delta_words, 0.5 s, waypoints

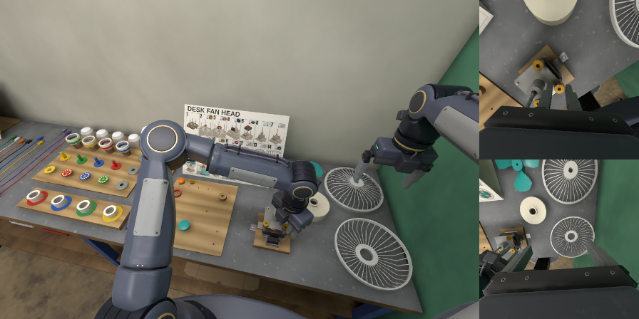R 370 428 347, 0 100 0, 98 0 -20, 110. L 141 599 306, 0 100 0, 55 0 -83, 25. Base. Camera 712, 0 71 70, 100 0 0

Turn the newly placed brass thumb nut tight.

R right 0 tipaway 0 L right 1 up 1 ccw 64 B500500500
